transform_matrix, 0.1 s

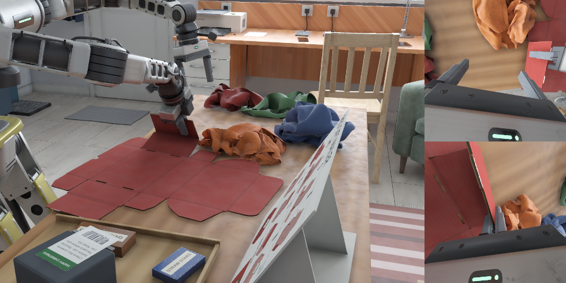R 473 173 61, 20 42 -89, 38 80 46, 2. L 504 303 169, 20 -9 -98, -61 -79 -5, 110. Base. Camera 579 -1168 534, -2 93 -35, 100 2 1
right matrix: -0.904 0.376 0.202 0.473 0.427 0.803 0.417 0.173 -0.006 0.463 -0.886 0.061; gripper: 0.002
left matrix: 0.769 -0.608 0.199 0.504 -0.604 -0.792 -0.086 0.303 0.210 -0.054 -0.976 0.169; gripper: 0.110
base: 0.000 0.000 0.000

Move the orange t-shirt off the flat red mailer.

right matrix: -0.904 0.380 0.194 0.472 0.427 0.810 0.402 0.174 -0.005 0.446 -0.895 0.060; gripper: 0.042
left matrix: 0.828 -0.505 0.243 0.487 -0.505 -0.861 -0.066 0.325 0.243 -0.068 -0.968 0.181
